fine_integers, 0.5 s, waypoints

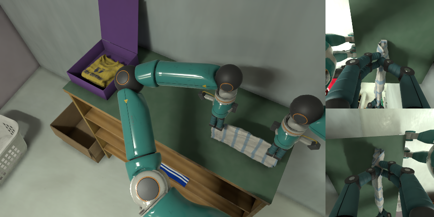R 430 -3 995, 0 1 -100, -100 -9 0, 0, tips 0 -5 143, 12 6 144, -12 7 145. L 415 187 996, 1 -3 -100, 100 8 1, 0, tips 0 4 142, 12 -5 144, -12 -5 144. Base. Camera -26 42 1758, 41 37 -83, 61 -79 -6
43005,-330,99536,-23085,21179,92,0,0,-531,14260,1151,583,14397,-1151,709,14464,41514,18723,99604,21134,22923,-191,0,0,439,14210,1151,-516,14421,-1152,-502,14416,0,0,0

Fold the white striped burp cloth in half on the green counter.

41036,-539,101708,-23085,21190,109,0,0,1635,12875,1152,-1086,13531,-1151,-1058,13585,39501,18565,101766,21174,22969,-272,46,0,-1660,12848,1151,1221,13525,-1152,1177,13533,0,10,0
